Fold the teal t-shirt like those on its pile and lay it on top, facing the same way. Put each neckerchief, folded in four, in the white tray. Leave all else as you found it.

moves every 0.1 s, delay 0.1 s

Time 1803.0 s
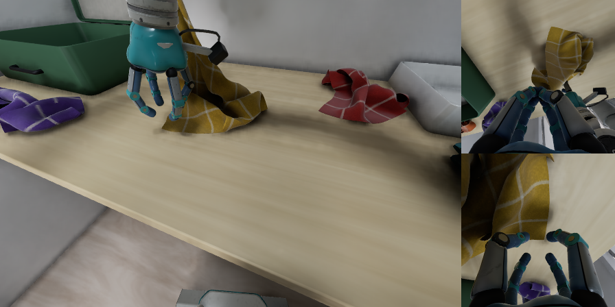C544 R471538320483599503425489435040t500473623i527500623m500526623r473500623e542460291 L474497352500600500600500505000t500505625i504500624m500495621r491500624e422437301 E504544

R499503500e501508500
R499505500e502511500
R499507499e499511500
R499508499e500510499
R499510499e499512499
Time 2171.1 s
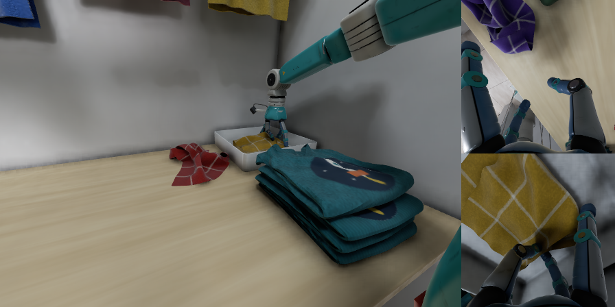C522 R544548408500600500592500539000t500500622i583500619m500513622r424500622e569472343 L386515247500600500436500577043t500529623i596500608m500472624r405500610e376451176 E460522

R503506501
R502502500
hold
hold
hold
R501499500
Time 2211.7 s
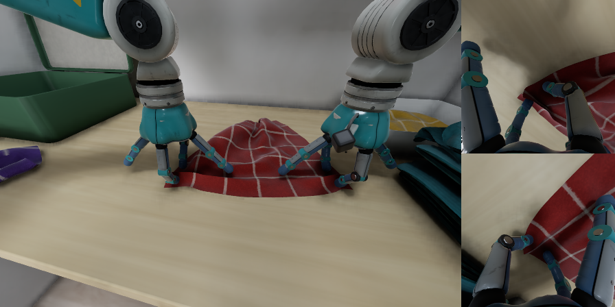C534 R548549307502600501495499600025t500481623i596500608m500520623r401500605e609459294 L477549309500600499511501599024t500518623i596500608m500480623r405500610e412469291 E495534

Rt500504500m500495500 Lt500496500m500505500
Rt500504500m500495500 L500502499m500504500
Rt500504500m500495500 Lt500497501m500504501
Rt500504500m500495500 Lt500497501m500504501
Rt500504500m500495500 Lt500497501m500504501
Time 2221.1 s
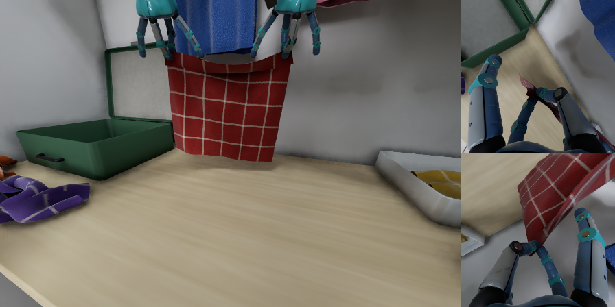C520 R533476364504587549499451587000t500494623i575500622m500505622r425500622e579437284 L464476369504586550513450585000t500505622i575500622m500493623r421500621e410441293 E504520

hold
hold
hold
hold
hold
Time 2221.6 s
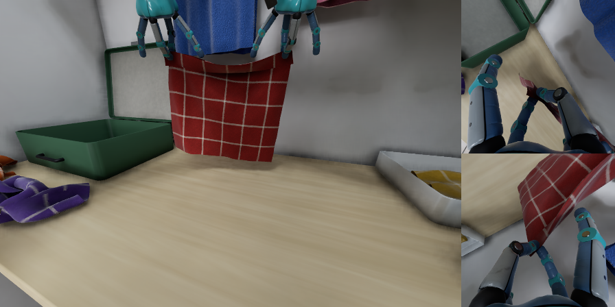C520 R533476364504587549499451587000t500494623i575500622m500505622r425500622e579437284 L464476369504586550513450585000t500505622i575500622m500493623r421500621e410441293 E504520

hold
hold
hold
hold
hold
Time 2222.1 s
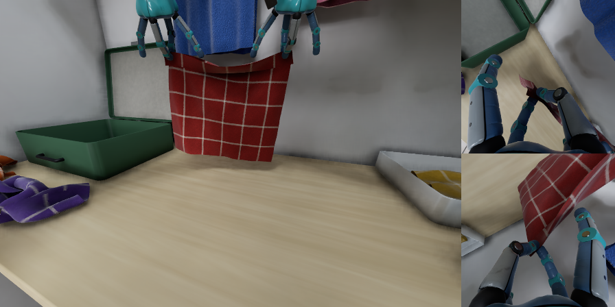C520 R533476364504587549499451587000t500494623i575500622m500505622r425500622e579437284 L464476369504586550513450585000t500505622i575500622m500493623r421500621e410441293 E504520

hold
hold
hold
hold
hold
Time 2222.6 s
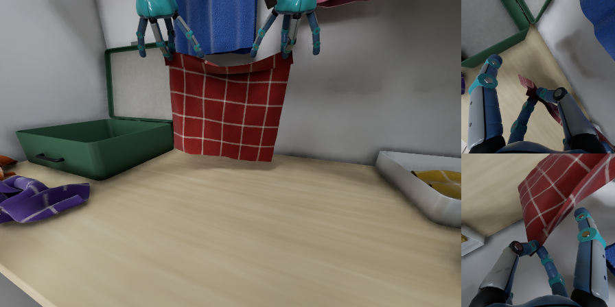C520 R533476364504587549499451587000t500494623i575500622m500505622r425500622e579437284 L464476369504586550513450585000t500505622i575500622m500493623r421500621e410441293 E504520

hold
hold
hold
hold
hold
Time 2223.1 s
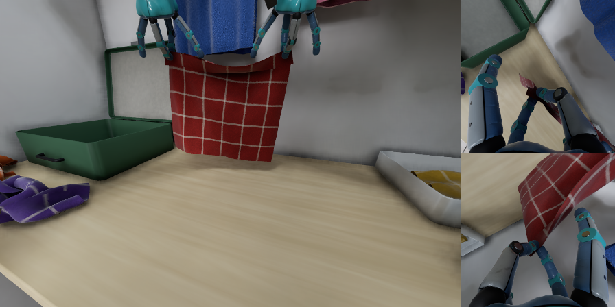C520 R533476364504587549499451587000t500494623i575500622m500505622r425500622e579437284 L464476369504586550513450585000t500505622i575500622m500493623r421500621e410441293 E504520

hold
hold
hold
hold
hold
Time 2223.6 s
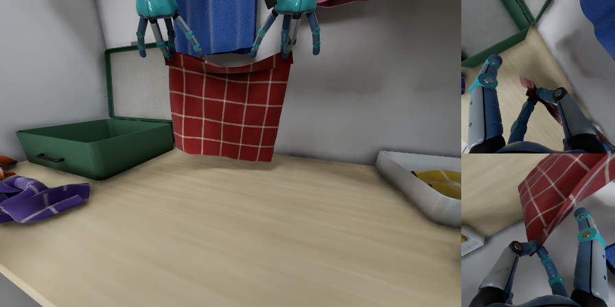C520 R533476364504587549499451587000t500494623i575500622m500505622r425500622e579437284 L464476369504586550513450585000t500505622i575500622m500493623r421500621e410441293 E504520

hold
hold
hold
Lm500537465
R500500499 L500500499
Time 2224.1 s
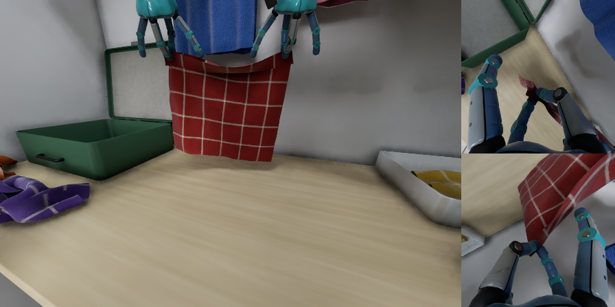C520 R533476364504587549499451587000t500494623i575500622m500505622r425500622e579437284 L464476369504586550513450585000t500505622i575500622m500493623r421500621e410441293 E504520

R500505501 L500505501499500500500
R500510503 L500510503
R500515504499500501500 L501515504499500500500
R500516501498500501500 L501517501499500500500e500505502
R500515495497500500500 L500515495498500500500
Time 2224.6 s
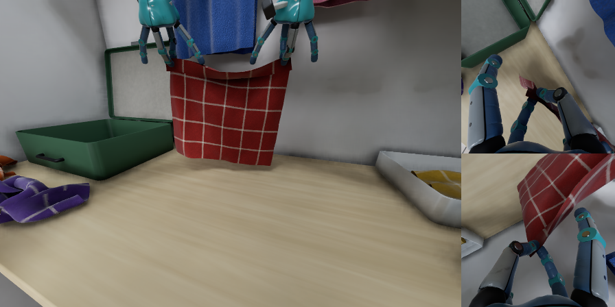C520 R533481366504587549500451587000t500494623i575500622m500505622r425500622e579440285 L464480371503587549513451586000t500505622i575500622m500493623r421500621e410443294 E504520

R498512488497500500500 L498512487496500500500
R497510479496500500500 L497510479495500500500
R497509473495500500500 L497509473495500500500
R498509472495500501500 L497509473495500501500
R498510475495500501500e510496496 L497511476495500501500
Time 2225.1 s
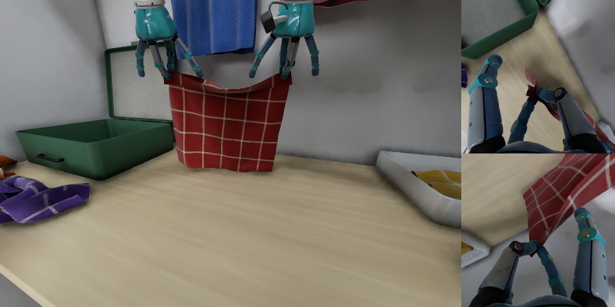C520 R533488358504590543500457590000t500494623i575500622m500505622r425500622e583441285 L463488363503590543513457589000t500505621i575500622m500493623r421500621e406444293 E504520

R498513478495500500500 L498513478496500500500
R497514480495500500500 L498514480496500500500
R498515480496500500500 L498515480495500500500
R499516481496500500500 L498516481495500500500
R499518481495500500500 L498517481496500500500
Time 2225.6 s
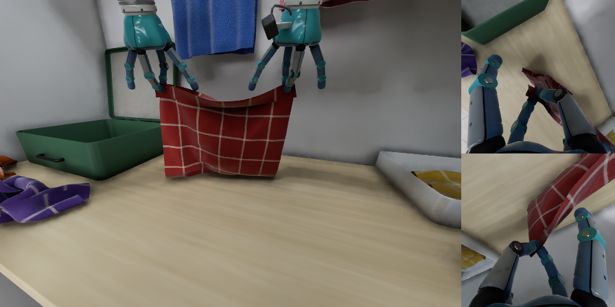C520 R531496346503594535500465594000t500494623i575500622m500505622r425500622e588441283 L462496351503594535514465593000t500505621i575500622m500493623r421500621e400446291 E504520

R499518481495500501500 L498518481496500501500
R499517481496500501500 L498518482495500501500
R499517482496500500500 L498518482495500500500
R498517482496500500500 L498518482496500500500
R497518481496500501500 L498518481496500500500
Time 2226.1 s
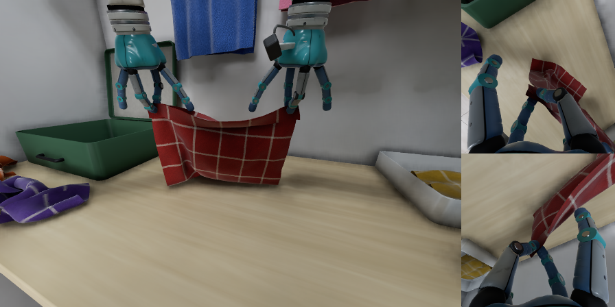C520 R531507336502596527500473596000t500494623i575500622m500505622r425500622e591444284 L460507341502596527514473595000t500505621i575500622m500493623r421500621e396449291 E504520

R499517481496500500500 L499516481496500500500e496504499
R499517482496500500500 L499517481496500500500e496504499
R498517482496500500500 L498517482496501500500e496504499
R498518482496500500500 L498517482496500500500
R499518482496500501500 L499517482496500500500
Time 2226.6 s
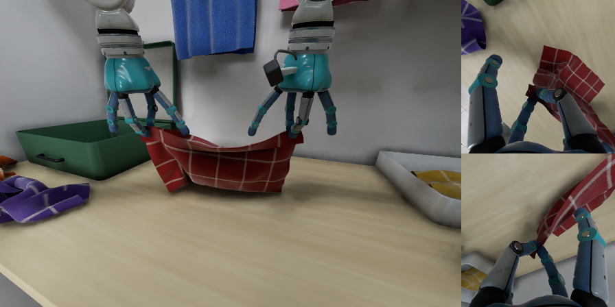C520 R530517326502598519501481598000t500494623i575500622m500505622r425500622e592447285 L459517331502598520514480597000t500505621i575500622m500493623r421500621e394452290 E504520

R499517481496500501500 L499518482496500501500
R498517481496500500500 L499518482496500501500
R498517482496500500500 L499518482497500500500
R498517482496499500500 L498517482497500500500
R499518482496500500500e499506502 L498517482496500500500
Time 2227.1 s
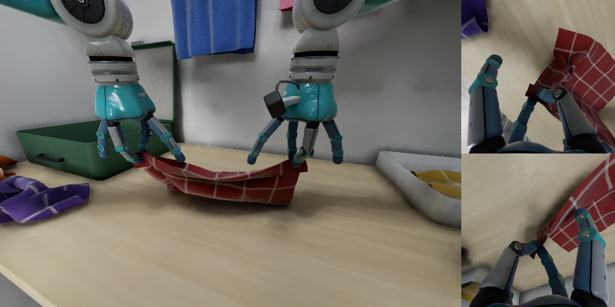C520 R529528316501599512501488599000t500494623i575500622m500505622r425500622e593452286 L459528321501599513514487598000t500504621i575500622m500493623r421500621e392456290 E504520

R499518482497500501500 L499517482496500500500
R498517482497500501500 L499517481497500501500
R499517481497500500500 L499517481497500501500
R499517481497500500500 L499517482497500500500
R499517482497500500500 L498518482497500500500
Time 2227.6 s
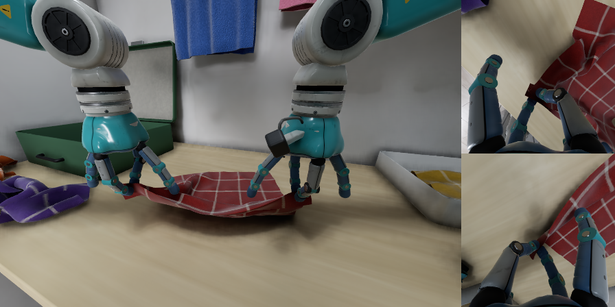C520 R528538306500600505500495600000t500494623i575500622m500505622r425500622e593457287 L458538311500600506514494599000t500504621i575500622m500492624r421500621e391461291 E504520

R499517481497500500500 L498518481497500500500
R499517481497500500500 L499517481497500500500
R498517482497500500500 L499516482497500500500
R499516484 L499516484
R499513486 L499514486
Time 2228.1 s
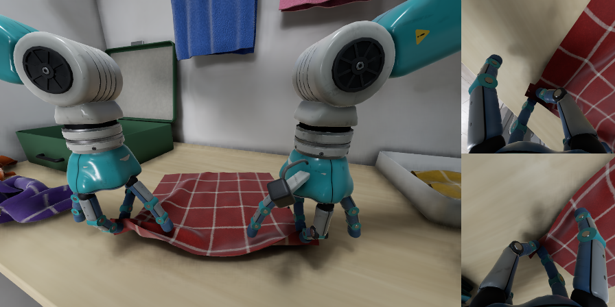C520 R527548296500600500501500600000t500494623i575500622m500505622r425500622e592463288 L457548301500600500514500599000t500504621i575500622m500492624r421500621e390467291 E504520

R499510489 L499511488t500476481e501506501
R499506492 L500506492e501502501
L500502496
hold
R500499499
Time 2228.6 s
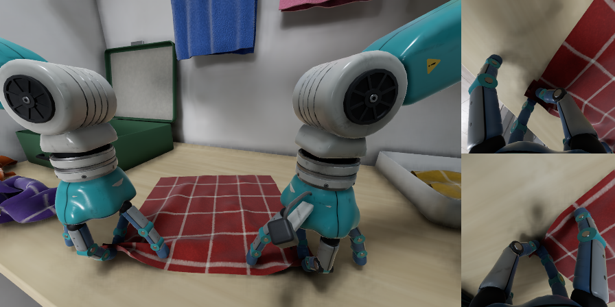C520 R527554291500600499500501600000t500494623i575500622m500505622r425500622e591466289 L457554296500600500514500599000t500504621i575500622m500492624r421500621e391470292 E504520

hold
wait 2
E500511
E500533
E500553
E500556
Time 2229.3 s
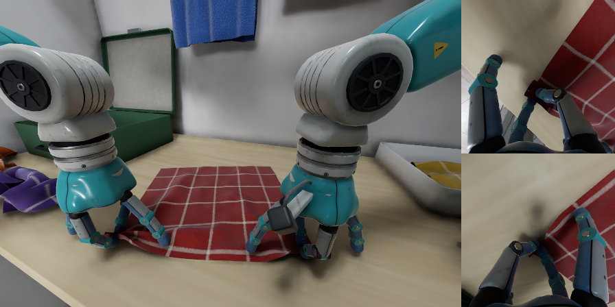C524 R527552291500600499500501600000t500494623i575500622m500505622r425500622e591465289 L457552297500600500514500599000t500504621i575500622m500492624r421500621e391469292 E504524

E500539
hold
hold
hold
hold
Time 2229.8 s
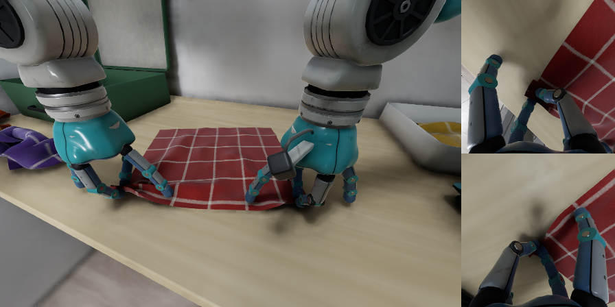C534 R527548292500600499501501600000t500494623i575500622m500505622r425500622e591461290 L457548298500600500514500599000t500504621i575500622m500492624r421500621e391465293 E504534

hold
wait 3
R500500498t500513492i501500500m500483488r498500499 L500500498t500478482i502500500m500536466r499500499
R500501497t500507495i508500496m500490493r491500495 L500501497t500487490i507500497m500526480r493500496
R500501497t500496499i516500490m500504499r486500492 L500501497t500503499i515500492m500504495r487500491
R500501497t500496500i515500490m500506501r485500491 L499501497t500507502i515500491m500497499r486500490
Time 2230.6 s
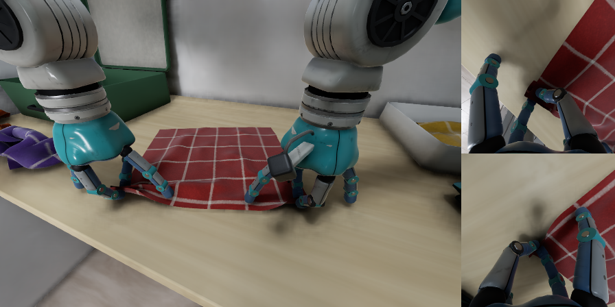C534 R527549292500600499501501600000t500494623i578500621m500505622r423500621e591461290 L457549297500600500514500599000t500504621i577500621m500492624r420500620e391465293 E504534

R500500497t500486501i511500492m500515501r487500491 L499500496t500517502i512500491m500487499r488500491
R500499497t500494501i507500495m500508501r491500493 L500499496t500511503i507500494m500491501
R500499497t500489500i505500497m500512500 L500499497t500512501i505500495m500487501
R500499496t500497500i503500497m500504501 L500499497t500503500i504500497m500495501
R499499496t500490500m500511501 Lt500511499m500489500
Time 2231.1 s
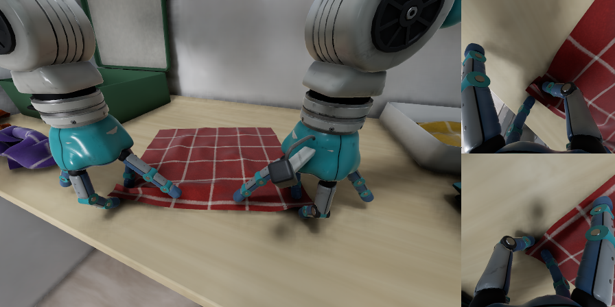C534 R527549291500600499501501600021t500483623i595500610m500517623r405500610e591461290 L457549296500600500514500599023t500519623i594500610m500482623r404500608e391466293 E504534

R499499497t500496500i501500499m500505500 L499499497t500506500m500496500
R500498497t500490500i503500497m500511500 L499499497t500510500m500490500
R500498497 L500498497
R500499497 L500498496
R500499497i502500498 Lt500501500
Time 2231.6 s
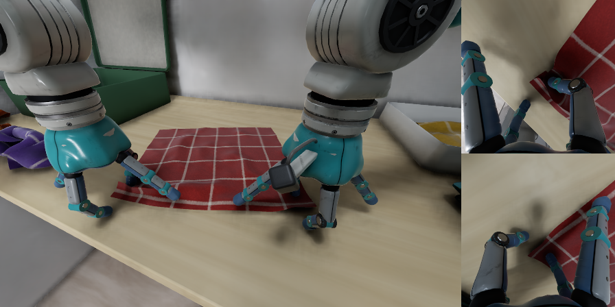C534 R527549289500600499501501600045t500470623i594500611m500529623r404500609e591461290 L456549295500600500514500599046t500531623i596500608m500471623r403500608e390466293 E504534

L500499498
hold
Ri502500498
hold
Ri502500498
R500496499i502500498 L500497499
R500490499i502500498 L500492499
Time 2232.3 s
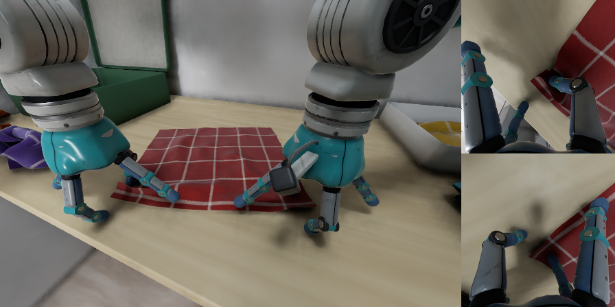C534 R527549289500600499501501600050t500468623i592500612m500532623r404500609e591461290 L456549294500600500514500599050t500532623i596500608m500468623r403500608e390466293 E504534

R499484498i502500498 L500486499
R499478498i502500498 L500480499
R500475500 L500477499
R500476503e502483497 L500478500
R499479510e501485497 L501480503500498500500
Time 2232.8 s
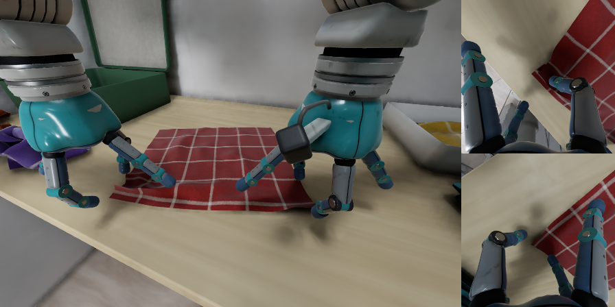C534 R527539289500600499501501600050t500468623i590500614m500532623r404500609e592456289 L456541294500600500514500599050t500532623i596500609m500468623r403500608e389461292 E504534

R498482521500499500500i504500497 L502482511500496500500
R498486529 L502484519500495500500e503490500
R497489534 L503485526500495500500e506490502
R497494533500499500500i503500497 L503490527500495500500
R497498531i503500497 L502496526500495500500
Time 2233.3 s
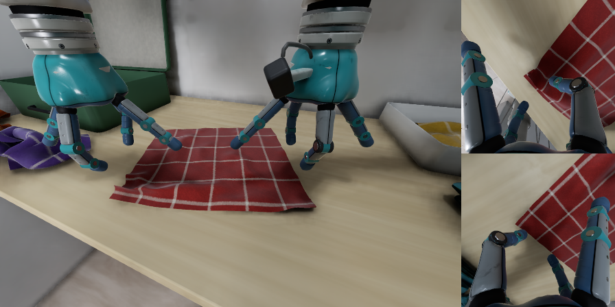C534 R526532303500600499499501600050t500468623i593500611m500532623r404500609e592451289 L458533304500600500507500600050t500532623i596500609m500468623r403500608e390456292 E504534

R497501529501499500500i503500497 L502500524500494500500
R497504526 L503503521500495500500
R498505522501499500500 L502505517501496500500
R498504517 L501505513501496500500
R499503511 L501503509
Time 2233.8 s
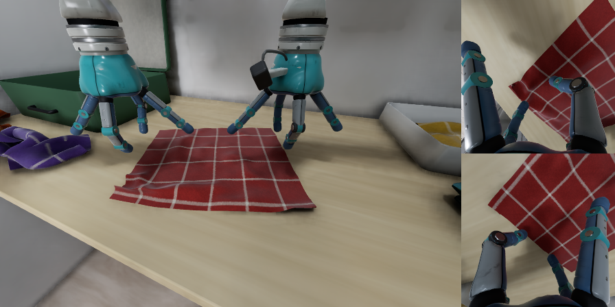C534 R524534318500600500497500600050t500468623i593500611m500532623r404500609e587456291 L459534315500600500497500600050t500532623i596500609m500468623r403500608e393457294 E504534

L501501504500499500500
hold
hold
R500498500
hold
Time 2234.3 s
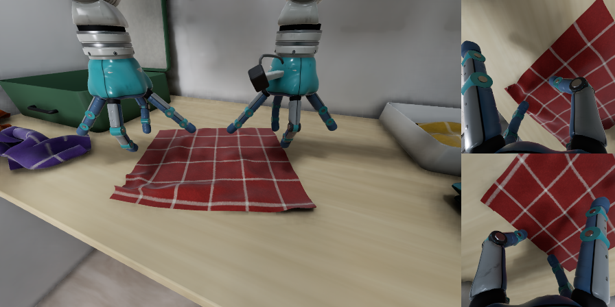C534 R524535320500600500497500600050t500468623i593500611m500532623r404500609e586457291 L459535317500600500496500600050t500532623i596500609m500468623r403500608e394459295 E504534

hold
R500502499 L500502500
R501507500 L500506501
R502511501500501500500 L500511501500499500500
R502514501500502500500 L501514501
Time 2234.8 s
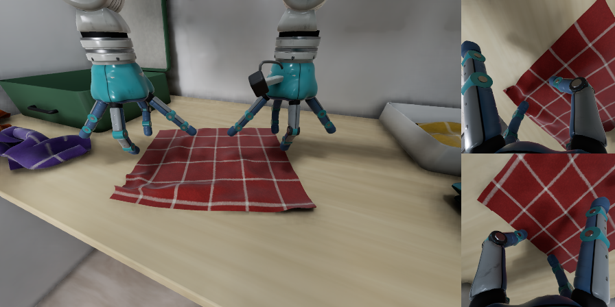C534 R524538320501600500498500600050t500468623i593500611m500532623r404500609e586458291 L459537318500600500495500600050t500532623i596500609m500468623r403500608e395460295 E504534

R501517500500502500500 L501516501500499500500
R501519499500502500500 L500518501
R500518499 L500518500
R500516499 L500515499
R500511500 L499511499
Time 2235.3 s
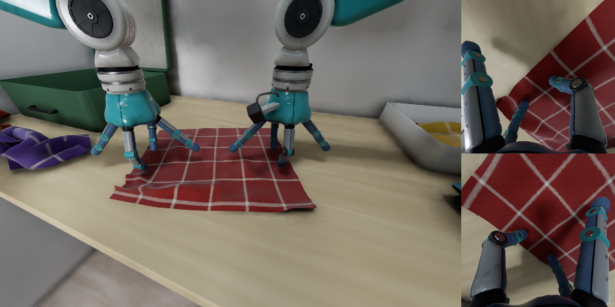C534 R525548320500600500501500600050t500468623i593500611m500532623r404500609e585464292 L460547318500600500494500600050t500532623i596500609m500468623r403500608e396465296 E504534

R500508499 L500508499e504502502
L500504499e502501501
Le500502500
R500501499
hold
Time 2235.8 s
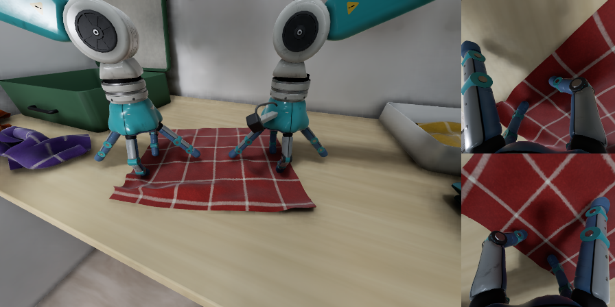C534 R525550321500600500501500600050t500469623i593500611m500532623r404500609e585466292 L460550319500600500494500600049t500532623i596500609m500469623r403500608e397467297 E504534

Rt500504500m500496500 Lt500497501m500503501
Rt500505500m500495500 Lt500496500m500504500
Lt500495500
Rt500505500m500496500 Lt500495500m500505500
Rt500504500m500496500 Lt500495500
Rt500504500m500496500 Lt500495500m500504500
Rt500504500m500496500 Lt500495500m500504500
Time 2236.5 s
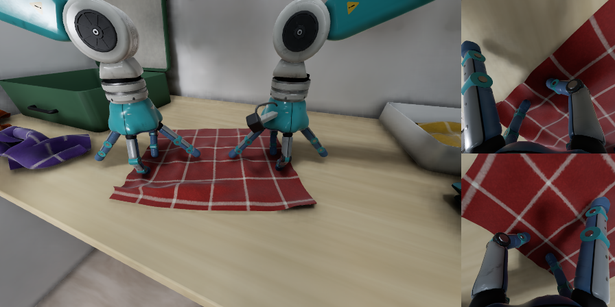C534 R525550321500600500501500600038t500475623i593500611m500526623r404500609e585467292 L460550319500600500494500600038t500526623i596500609m500473623r403500608e397467297 E504534

Rt500504500m500496500 Lt500495500m500504500
Rt500504500m500496500 Lt500496500
Rt500504501m500496501 Lt500496500m500504500
Rt500504501m500496501 Lt500496501
Rt500504500m500496500 Lt500496501m500503501
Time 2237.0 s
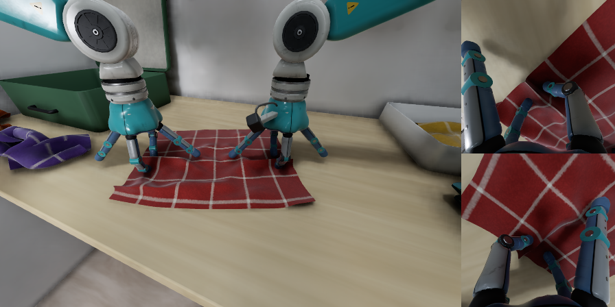C534 R525550320500600500501500600026t500481623i593500611m500521623r404500609e585467292 L460550319500600500494500600027t500519623i596500609m500478622r403500608e397467297 E504534

Rt500505500m500495500 Lt500496501m500503501
Rt500505500m500495500 Lt500495500m500504500
Rt500504500m500496500 Lt500495500m500505500
Rt500504500m500496500 Lt500495500m500505500
Rt500504500m500496500 Lt500495500m500504500
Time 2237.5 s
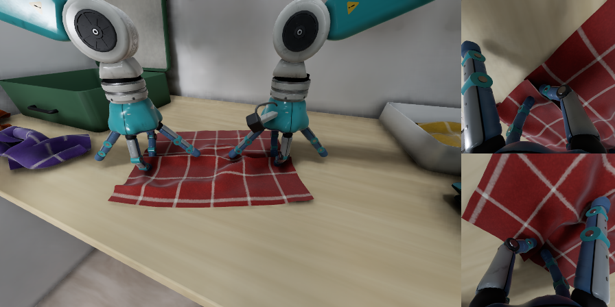C534 R525550321500600500501500600013t500488623i593500611m500515623r404500609e585467292 L460550319500600500494500600014t500511623i596500609m500483623r403500608e397467297 E504534

Rt500504500m500495500 Lt500495500m500505500
Rt500505500m500495500 Lt500495500m500505500
Rt500501499m500498499 Lt500496500m500505500
Rt500513493i501500499m500482490r502500502 Lt500495500m500505500
Rt500522485i499500501m500470478r504500504 Lt500494497m500509496
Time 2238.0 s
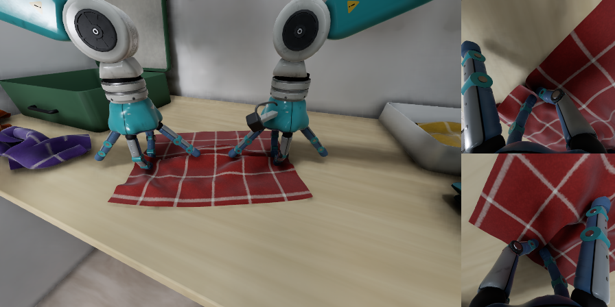C534 R525550320500600500501500600007t500492624i594500611m500512624r404500609e585466292 L460550319500600500494500600003t500504624i596500609m500488624r403500608e397467297 E504534

Rt500526479i496500503m500465469r505500504 Lt500483488i498500502m500525484r503500502
Ri495500504r506500504 Lt500474479i495500504m500536470r505500504
Rt500524480i495500504r505500504 Lt500472476i493500505m500538466r505500504
Ri495500504r506500504 Lt500473477i494500504m500537467r505500504
Rm500467471r506500504 Li495500504r505500504
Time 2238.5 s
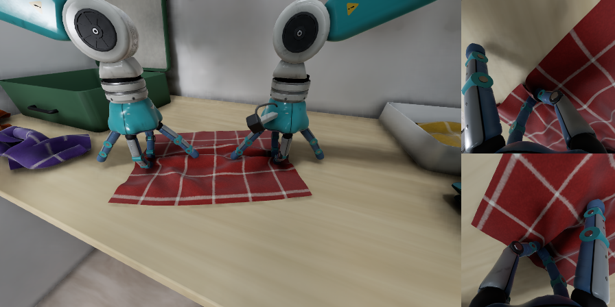C534 R525551320500600500501500600000t500495622i589500615m500508621r411500614e584467292 L460550319500600500494500600000t500502623i592500612m500490622r408500612e397467297 E504534

Rr506500504 Li494500504r505500504
Rr506500503 Lr506500504
Rr505500503 Li494500504r506500504
Li494500503r505500503
Rr504500502 Li494500503r505500503
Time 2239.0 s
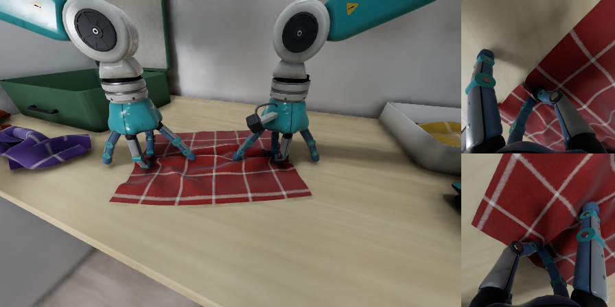C534 R525551320500600500501500600000t500495622i585500617m500508621r419500620e584467292 L460550319500600500494500600000t500502623i584500618m500490622r415500617e397467297 E504534

Rr502500501
Li496500502
Rr502500500 Lr502500501
hold
Rr502500501
Lr502500501
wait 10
R500495500 L499497499
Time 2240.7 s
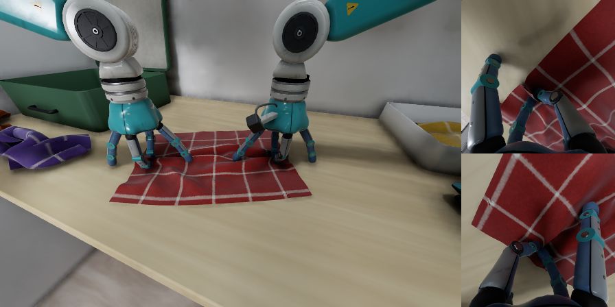C534 R525551320500600500501500600000t500495622i585500617m500508621r425500622e584467292 L460550319500600500494500600000t500502623i576500622m500490622r422500621e397467297 E504534

R500489500 L499491499
R500482500 L500484500
R500477499 L501478499
R500474498 L500474498
R499472498 L500472499
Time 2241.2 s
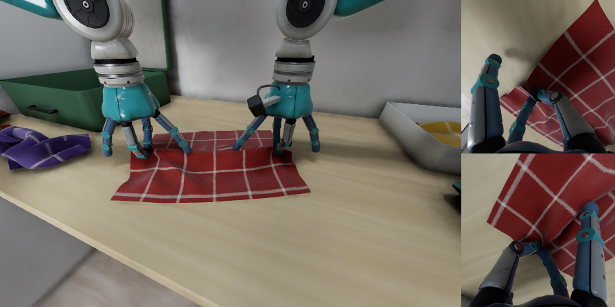C534 R525543320500600500501500600000t500495622i585500617m500507621r425500622e586463292 L460543318500600500494500600000t500502623i576500622m500490622r422500621e396464296 E504534

R500471497e503481497 L500471499
R500471497e503481497 L500472497500501500500e498483496
R500471495500501500500e504482496 L500471496500502500500
R500470492 L501470495500502500500
R500472489499501500500 L501472493500502500500
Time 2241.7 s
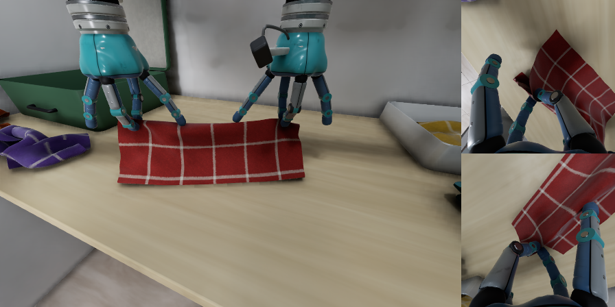C534 R525527319500600500502500600000t500495622i585500617m500507621r425500622e588452290 L460527318500600500496500600000t500502623i576500622m500490622r422500621e394454294 E504534

R500472488499502500500 L501472492500502500500
R500474487 L500474492500502500500
R500476485500501500500 L500476491500503500500
R500478484 L501479489500503500500
R500481483500501500500 L501480487500503500500
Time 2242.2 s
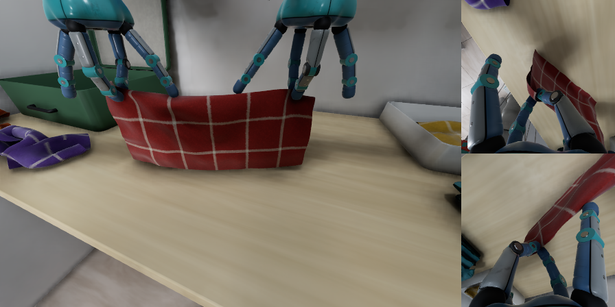C534 R525513312500600500504500600000t500495622i585500617m500507621r425500622e591444287 L460513313500600500501500600000t500502623i576500622m500490622r422500621e392447291 E504534

R500483480500502500500 L500482485500503500500
R499484477500502500500 L500484482500503500500
R499486476 L499487481500503500500
R500489477500501500500e503488494 L500489482
R500492481 L500492485500502500500m500536468
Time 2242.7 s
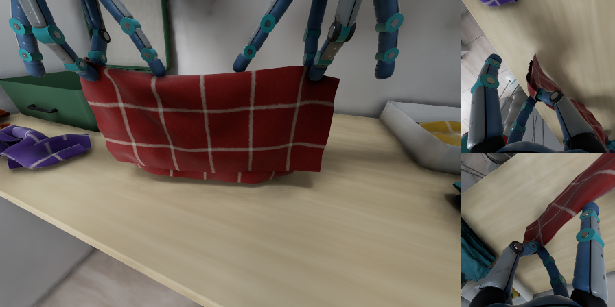C534 R525505301500600500506500600000t500495622i585500617m500507621r425500622e594438284 L460506305500600500506500600000t500502623i576500622m500490622r422500621e390442288 E504534

R499494487500501500500 L500495489
R499497493 L500497494
L500498497
hold
hold
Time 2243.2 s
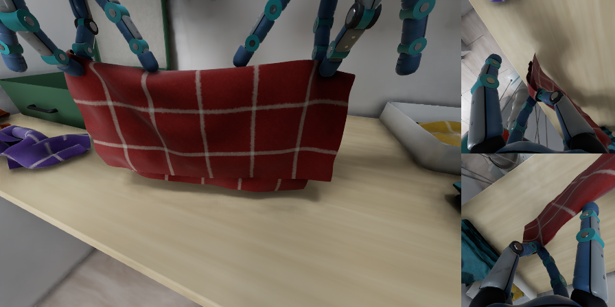C534 R525504296500600500508500600000t500495622i585500617m500507621r425500622e594435282 L460504301500600500508500600000t500502623i576500622m500490622r422500621e389441287 E504534

hold
hold
hold
hold
hold
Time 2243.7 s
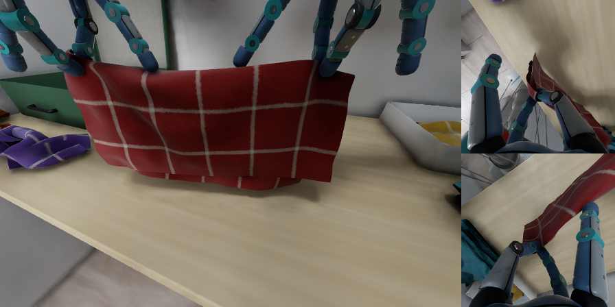C534 R525504296500600500508500600000t500495622i585500617m500507621r425500622e594435282 L460504301500600500508500600000t500502623i576500622m500490622r422500621e389441287 E504534

hold
hold
hold
hold
hold
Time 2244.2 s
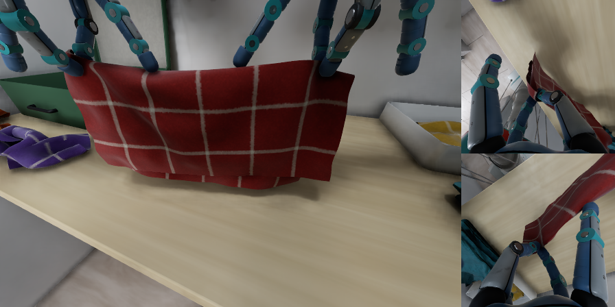C534 R525504296500600500508500600000t500495622i585500617m500507621r425500622e594435282 L460504301500600500508500600000t500502623i576500622m500490622r422500621e389441287 E504534

R500499499
R500502500 L500502500
R500507501 L500507502
R500511503 L500511504
R501513506 L500513506
